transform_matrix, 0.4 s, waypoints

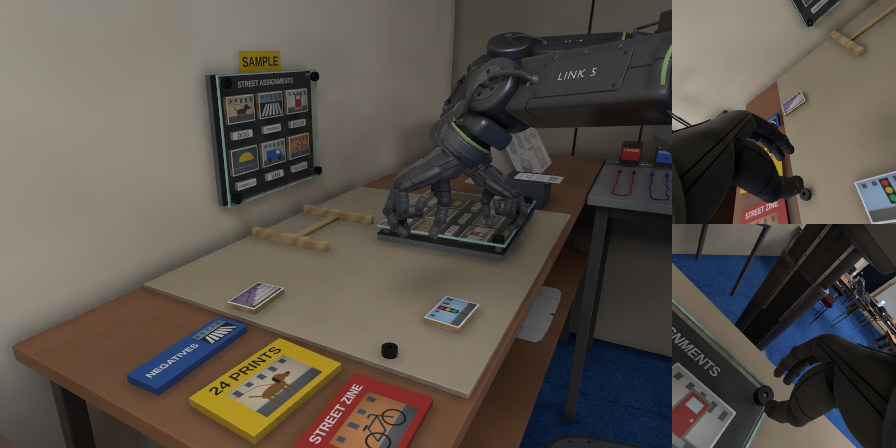R 370 7 83, 0 0 -100, -99 15 0, 26, tips 12 20 104, 20 58 105, 5 59 105, -8 34 55, -18 33 50. L 481 322 170, 0 0 -100, -100 0 0, 25, tips 12 -20 104, 20 -58 106, 5 -59 105, -8 -34 55, -18 -33 50. Base. Camera 391 951 394, 30 -90 -32, -95 -31 -2
right matrix: -0.147 -0.989 0.001 0.370 -0.989 0.147 -0.005 0.007 0.004 -0.002 -1.000 0.083; gripper: 0.026; thumb: 0.012 0.020 0.104; index: 0.020 0.058 0.105; middle: 0.005 0.059 0.105; ring: -0.008 0.034 0.055; little: -0.018 0.033 0.050
left matrix: 0.001 -1.000 0.003 0.481 -1.000 -0.001 0.000 0.322 0.000 -0.003 -1.000 0.170; gripper: 0.025; thumb: 0.012 -0.020 0.104; index: 0.020 -0.058 0.106; middle: 0.005 -0.059 0.105; ring: -0.008 -0.034 0.055; little: -0.018 -0.033 0.050
base: 0.000 0.000 0.000

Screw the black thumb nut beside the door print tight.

right matrix: -0.148 -0.989 0.001 0.371 -0.989 0.148 0.003 0.004 -0.003 -0.001 -1.000 0.057
left matrix: 0.001 -1.000 0.003 0.481 -1.000 -0.001 0.001 0.322 -0.001 -0.003 -1.000 0.170
